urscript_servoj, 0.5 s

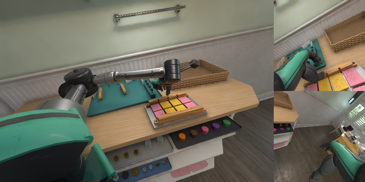R joints 92 78 -35 112 -94 102 -151, 444 -358 294, 0 0 -100, 100 0 0, 96, tips 15 -12 123, 21 106 124, 4 106 125, -13 107 122, -28 104 102. L joints 101 67 -88 120 45 -102 114, 530 332 90, 24 5 -97, -42 -89 -15, 27, tips 15 -26 124, 24 -67 125, 6 -67 125, -10 -40 66, -21 -39 59. Torso joints 193. Base. Head 48 25. Camera 146 69 400, 51 68 -54, 73 -66 -14
servoj([1.5994, 1.3658, -0.6055, 1.9533, -1.6439, 1.7788, -2.6345]) # right
rq_move(0) # right
set_thumb([0.015, -0.012, 0.123]) # right
set_index([0.021, 0.106, 0.124]) # right
set_middle([0.004, 0.106, 0.125]) # right
set_ring([-0.013, 0.107, 0.122]) # right
set_little([-0.028, 0.104, 0.102]) # right
servoj([1.7630, 1.1746, -1.5304, 2.0973, 0.7834, -1.7886, 1.9964]) # left
rq_move(184) # left
set_thumb([0.015, -0.026, 0.124]) # left
set_index([0.024, -0.067, 0.125]) # left
set_middle([0.006, -0.067, 0.125]) # left
set_ring([-0.010, -0.040, 0.066]) # left
set_little([-0.021, -0.039, 0.059]) # left
set_torso([0.193])
set_base([0.000, 0.000, 0.0000])
set_head([0.8449, 0.4445])

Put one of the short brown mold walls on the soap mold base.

servoj([1.6006, 1.3654, -0.6051, 1.9521, -1.6439, 1.7801, -2.6352]) # right
servoj([1.7702, 1.1798, -1.4585, 1.7327, 0.8738, -1.9762, 1.9959]) # left
set_index([0.023, -0.067, 0.125]) # left
set_ring([-0.010, -0.041, 0.065]) # left
set_little([-0.021, -0.039, 0.060]) # left
set_head([0.8437, 0.4447])
